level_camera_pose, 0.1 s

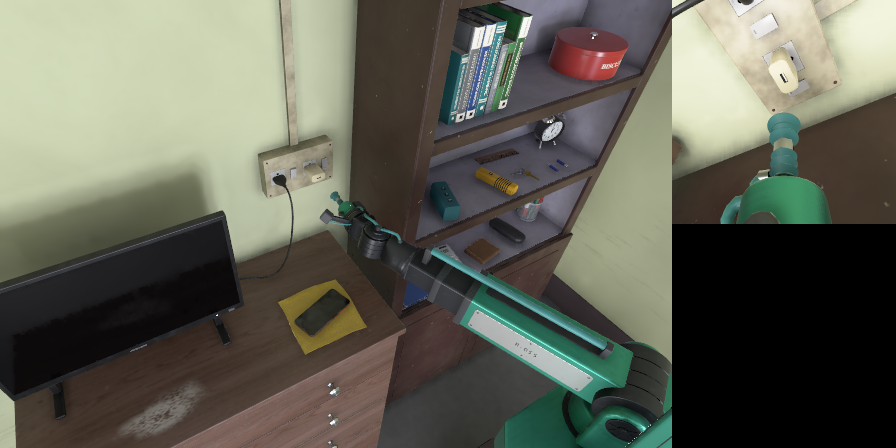R 4 735 903, -49 0 87, 22 -97 12, 40. Camera 1035, 1 68 73, 100 -1 0
R501684476451500587522403512040

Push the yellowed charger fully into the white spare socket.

done
